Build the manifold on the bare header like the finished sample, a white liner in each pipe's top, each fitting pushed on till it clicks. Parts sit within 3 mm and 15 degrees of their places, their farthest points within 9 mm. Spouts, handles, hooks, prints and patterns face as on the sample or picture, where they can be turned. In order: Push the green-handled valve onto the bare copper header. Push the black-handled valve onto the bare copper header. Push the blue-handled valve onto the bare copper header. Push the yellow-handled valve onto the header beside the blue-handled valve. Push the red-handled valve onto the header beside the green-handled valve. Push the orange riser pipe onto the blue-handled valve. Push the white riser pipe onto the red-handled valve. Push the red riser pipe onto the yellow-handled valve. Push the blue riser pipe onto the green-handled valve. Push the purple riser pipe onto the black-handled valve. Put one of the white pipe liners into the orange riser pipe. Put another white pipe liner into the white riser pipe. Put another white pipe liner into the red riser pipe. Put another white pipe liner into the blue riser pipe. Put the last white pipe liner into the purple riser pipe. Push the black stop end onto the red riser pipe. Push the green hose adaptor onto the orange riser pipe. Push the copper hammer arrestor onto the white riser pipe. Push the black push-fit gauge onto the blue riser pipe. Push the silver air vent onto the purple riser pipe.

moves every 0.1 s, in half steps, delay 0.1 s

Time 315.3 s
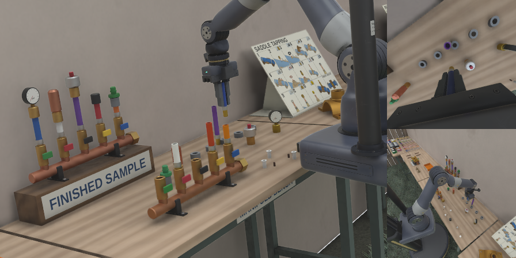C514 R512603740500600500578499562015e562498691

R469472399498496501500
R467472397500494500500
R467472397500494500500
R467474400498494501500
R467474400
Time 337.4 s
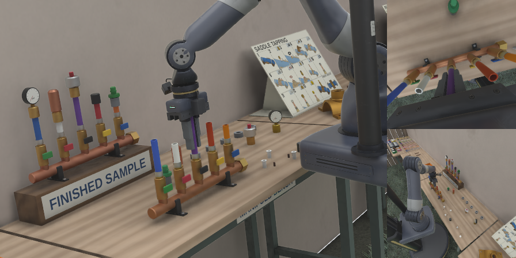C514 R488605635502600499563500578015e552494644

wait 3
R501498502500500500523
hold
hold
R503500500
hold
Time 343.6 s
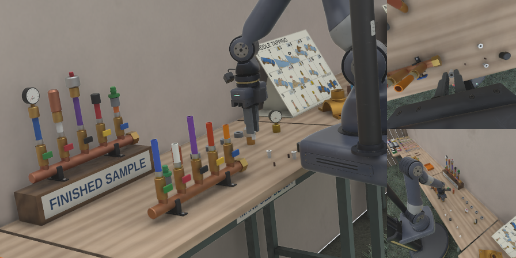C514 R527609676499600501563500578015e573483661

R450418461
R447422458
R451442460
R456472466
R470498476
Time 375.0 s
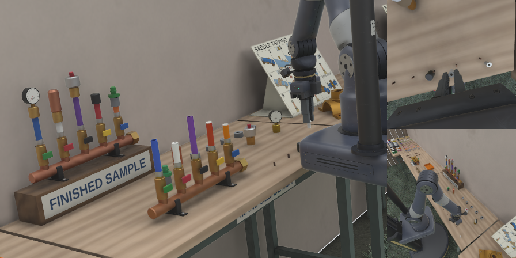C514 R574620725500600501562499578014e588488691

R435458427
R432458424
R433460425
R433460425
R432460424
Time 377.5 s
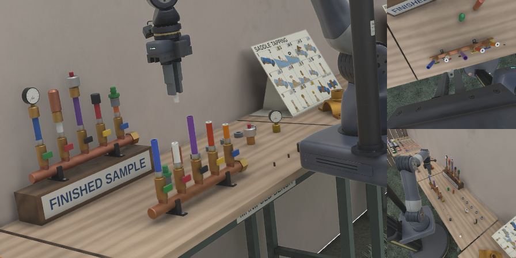C514 R480567622500600500562500578014e561488642

R438528432
R455548449
R473560470
R489554486
R497536497
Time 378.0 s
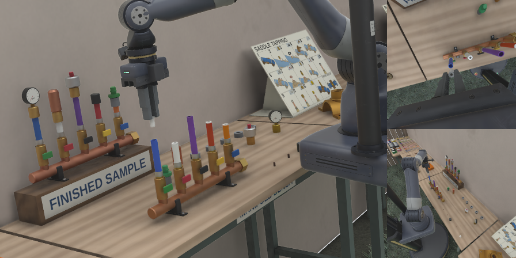C514 R466578608500600500562500578014e545500633

R501516502
R503504503
hold
hold
hold
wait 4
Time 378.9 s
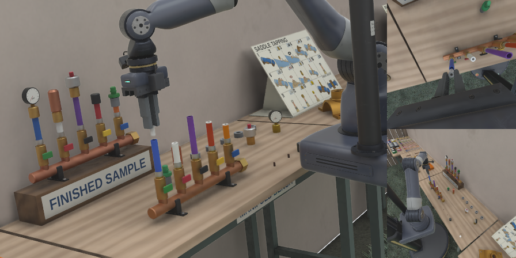C514 R466582608499600500562501578014e544501632

R503506503
R501514504
R501516504500500497500
R501512502
R503512500500500500500
R503514500
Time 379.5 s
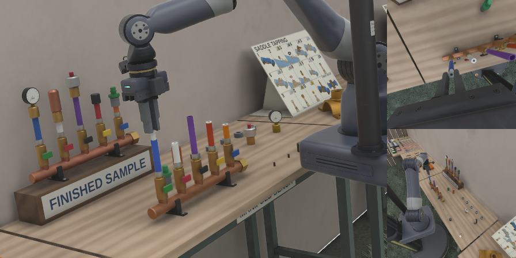C514 R466585608501600500562500578014e543502632

R504518502
R504520502
R504520502
R503520500
R503520500
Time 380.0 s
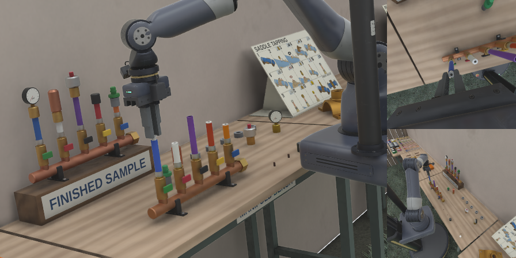C514 R466588608500600500562500578014e543503632

R503518503
R503518503
R504518502
R504510502
R504502502
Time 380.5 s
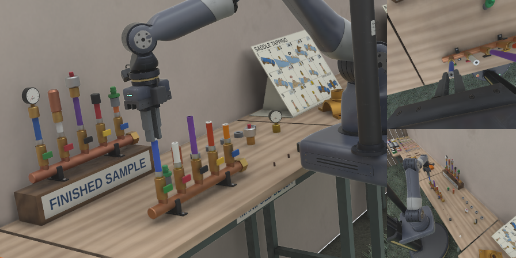C514 R466590608500600500562500578014e542503632

R503500503
hold
hold
R503500500500500500524
hold
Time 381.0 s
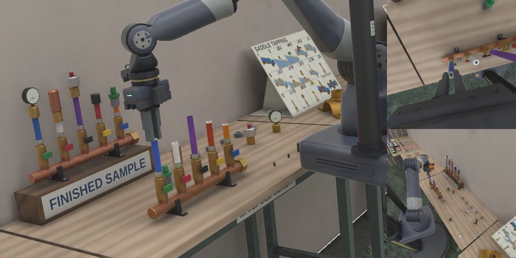C514 R466590608500600500562500578015e542503632

hold
R501498502
hold
hold
R501494502
R504474502
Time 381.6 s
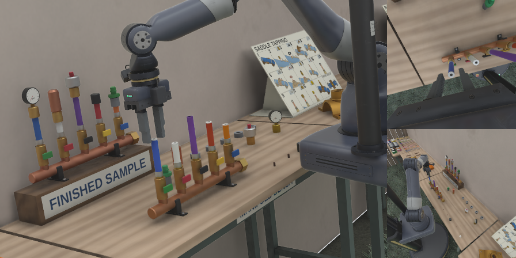C514 R466590608500600500562500578038e542503632

R508450506
R522432523
R540428542
R560446560
R570472572
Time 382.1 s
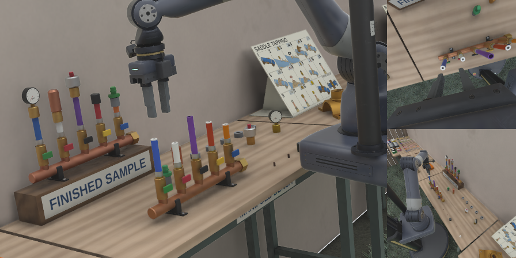C514 R473575615500600500562500578038e550496636

R576492580
R577504581
R575514578
R576522580
R574526577
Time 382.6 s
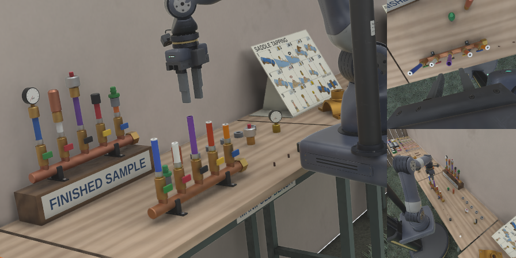C514 R493576636500600499562501578038e568484646

R574528577
R574530577
R574530577
R572530575
R575530578
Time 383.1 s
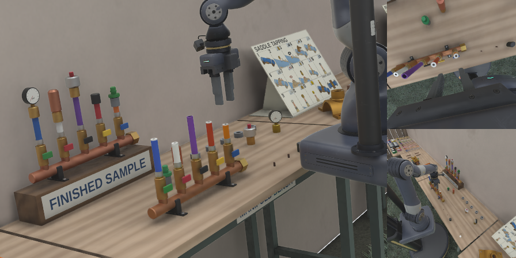C514 R513584657500600499562501578038e582480652

R572530575
R574530577
R572530578
R571530576
R572530575
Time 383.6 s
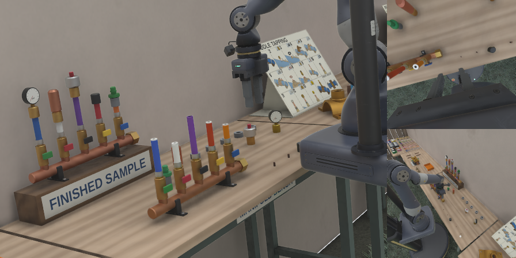C514 R533593677500600499562501578038e592478655

R575530578
R573532580
R572532578
R573532580
R575532578
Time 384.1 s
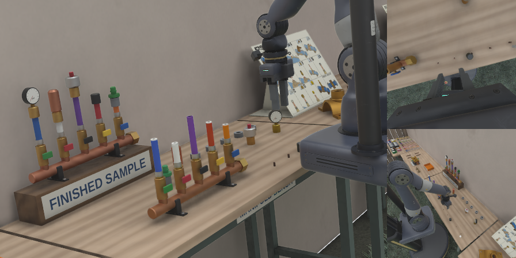C514 R553602698500600499562501578038e593479660

R572532578
R572530578
R573532580
R573532580
R570532579
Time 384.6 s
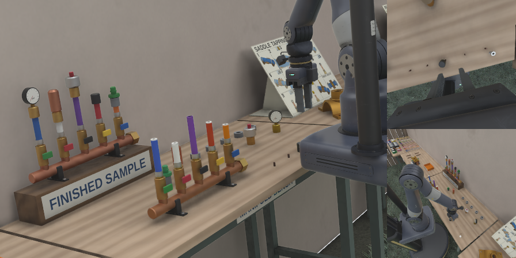C514 R573610719500600499562501578038e591481674

R575532581
R573534580
R571538576
R560546567
R547550554
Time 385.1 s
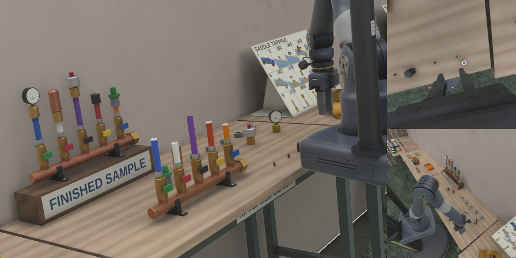C514 R593620739500600500562500578038e597488694

R528544534
R513534515
R504516505
R501504502
hold
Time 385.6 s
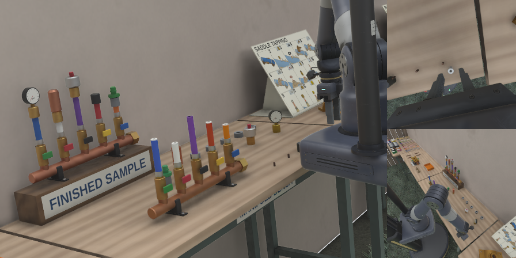C514 R599629745500600500562500578038e600496706

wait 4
R499500498
hold
hold
hold
R500514497
R499526496501500502500
R499524496
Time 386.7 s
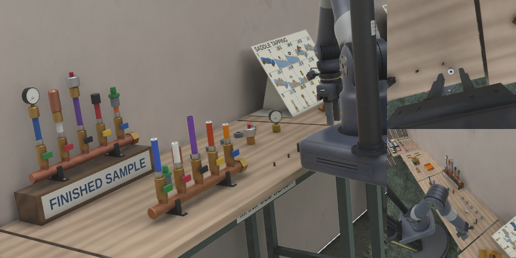C514 R598630745501600500562499578038e599497707

R500514497
hold
R500502500
R500500500
hold
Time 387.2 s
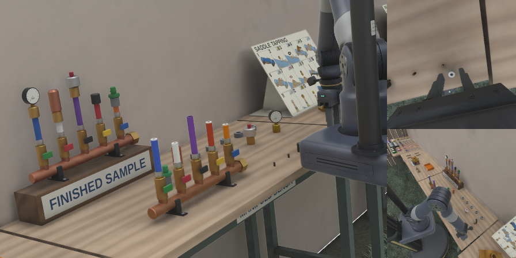C514 R598634745500600501562500578038e599499710

hold
R502498499500500500471
hold
hold
hold
hold
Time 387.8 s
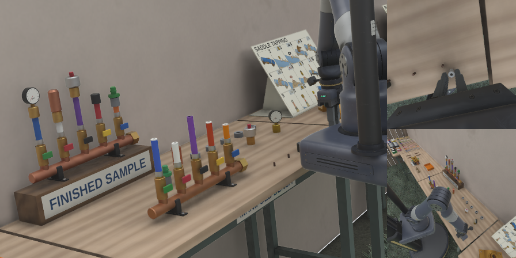C514 R598634745500600501562500578015e599499710

hold
R499488498
R496464495
R483444483
R463438461
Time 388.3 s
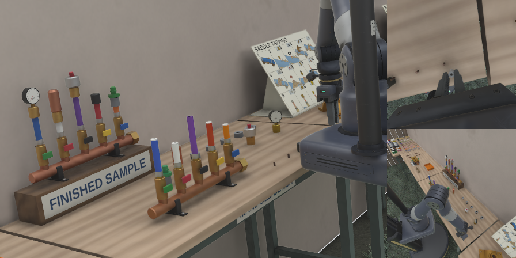C514 R597629744500600501562499578014e599496707

R445440442
R434450433
R429460429
R426462426
R428464425
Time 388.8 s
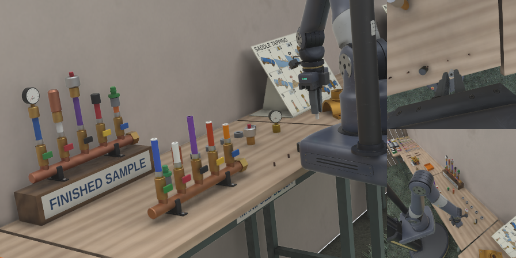C514 R581615727500600501562499578014e593485687

R429464426
R426464426
R429464429
R427464428
R426464426
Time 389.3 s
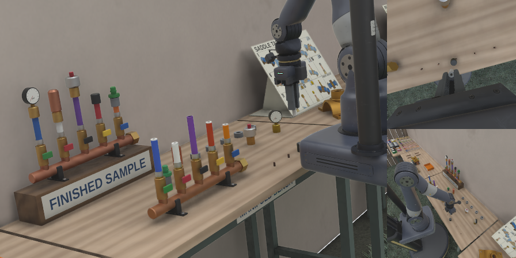C514 R561605707500600501562499578014e591480667

R426466426
R427464428
R425464427
R425464427
R425464427
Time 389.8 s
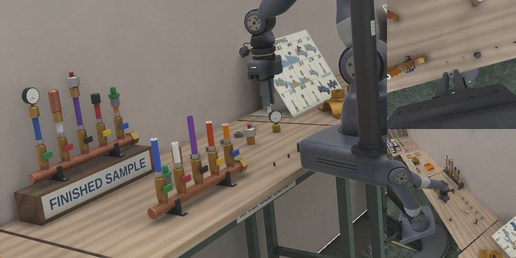C514 R540595687500600501562499578014e593478657

R427464428
R427466428
R425466427
R425464427
R426464429
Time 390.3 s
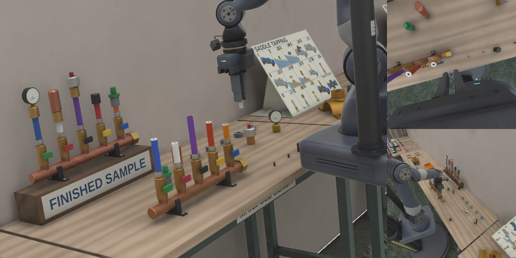C514 R520586667500600501562499578014e589479654

R425464427
R426466426
R427466428
R427466428
R433478431
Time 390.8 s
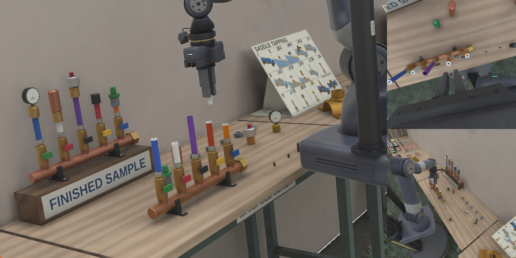C514 R500576647500600501562500578014e577481651

R440496440
R457512457
R479522478
R495520494
R500510500
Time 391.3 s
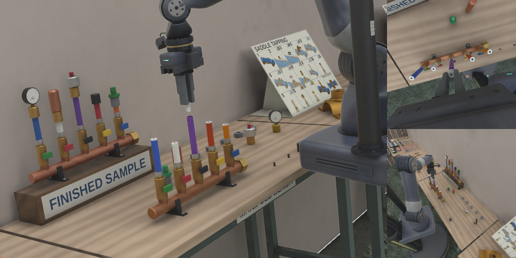C514 R488577635500600500562500578014e565486646

hold
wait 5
R504500502
hold
hold
hold
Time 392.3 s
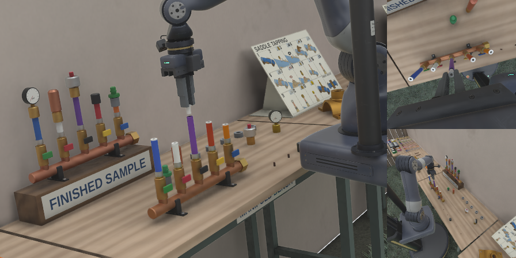C514 R488578635500600500562500578014e564486646

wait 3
R501504502
R503508503
R504510502499500498500
R503510500
R503512500
R503516500
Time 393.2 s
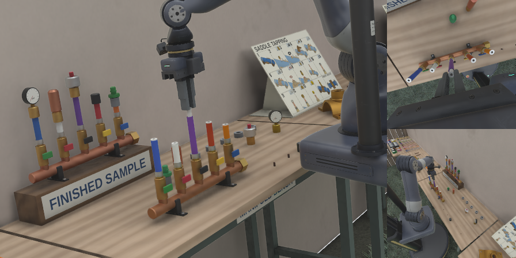C514 R488580636500600500562500578014e563487646

R503518500
R506520501
R506520501
R503518500
R503516500
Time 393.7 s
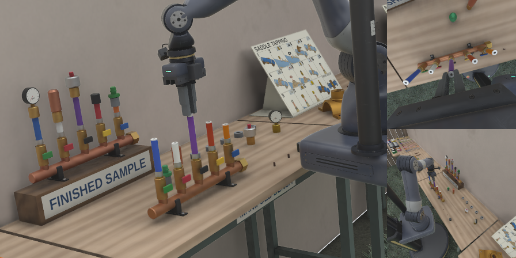C514 R488584635500600500562500578014e562487646

R504516502
R504516502
R504518502
R503512500
R503504500
R504502502
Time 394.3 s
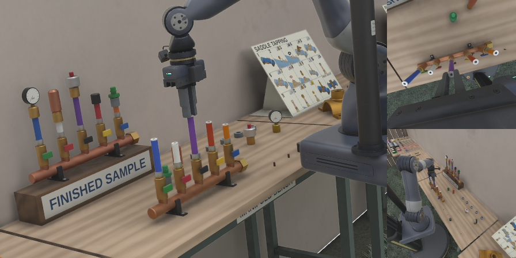C514 R488585635500600500562500578014e562487645

hold
hold
R501498502500500500500
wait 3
R503498500500500500534
hold
hold
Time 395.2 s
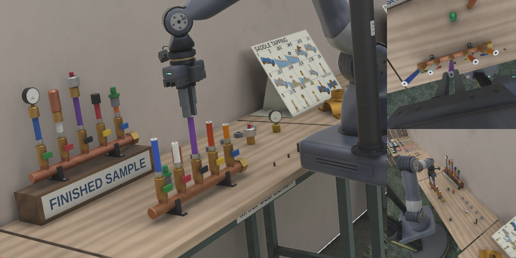C514 R488585635500600499562500578017e562487646

hold
R501500502
hold
R501498502
R505482503500502500500
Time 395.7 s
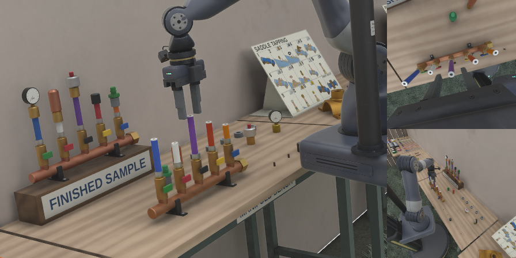C514 R488585635500600500562500578048e562487646

R510464510
R531466529500506500500
R552482551500508500500
R567504566500512500500
R573524570500514500500
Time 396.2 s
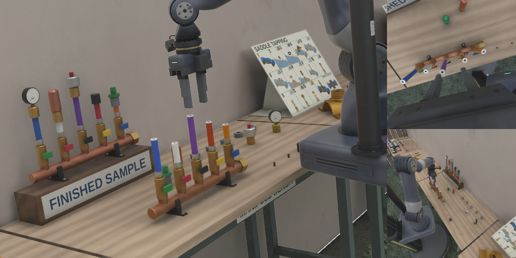C514 R494579641500600500565500576048e570484648

R575536573502514499500
R574540571502516499500
R573542570500518500500
R574544571501518502500
R574542571503518500500
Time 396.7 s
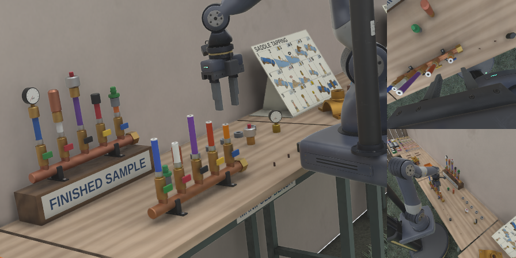C514 R514589661500600499576500565048e581480654

R574542571502518499500
R572542568502518499500
R574544571502520499500
R574544571500520500500
R574544571500518500500
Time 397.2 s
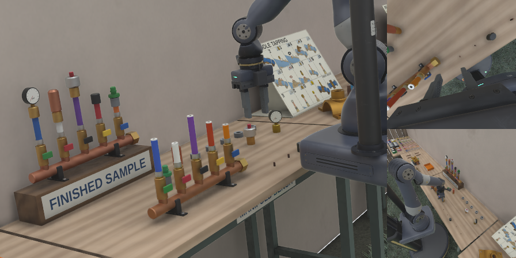C514 R535601680500600500586500550048e586480658

R574544571502518499500
R573544570502516499500
R571546571503514500500
R571550571502514499500
R561552559502512499500
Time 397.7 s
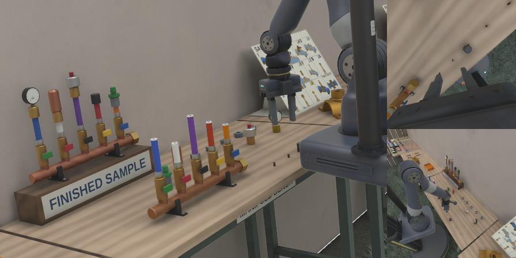C514 R555614699500600500593500536048e584482670

R551556549502510499500
R532550533502506499500
R514538517500504500500
R505522506
R501508502
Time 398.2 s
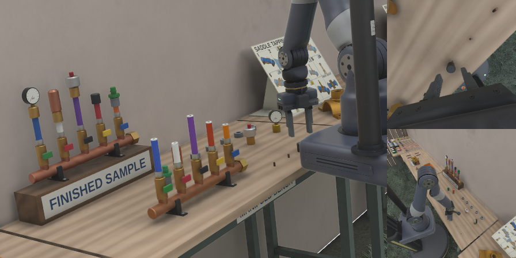C514 R566627709500600500596500528048e579488687

hold
hold
hold
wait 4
R499512498503500500500
R496526498
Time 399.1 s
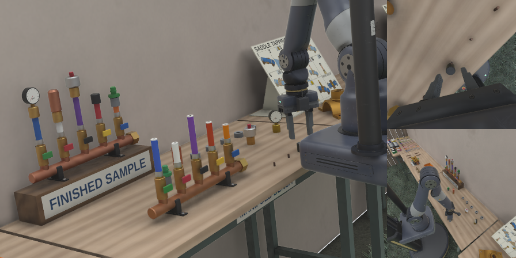C514 R566628710500600500596500528048e579489689

R497530500
R500528500
R503520500
R502512499
R500506500
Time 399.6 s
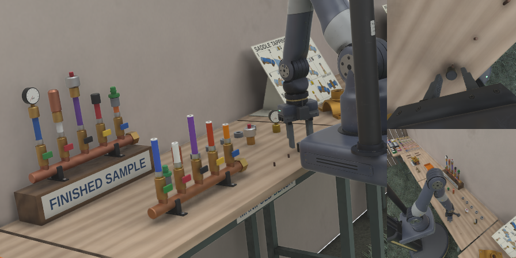C514 R565635710500600501596499528048e574494695

hold
hold
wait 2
R502498499500498500460
R502498499500498500460
R500500500500500500460
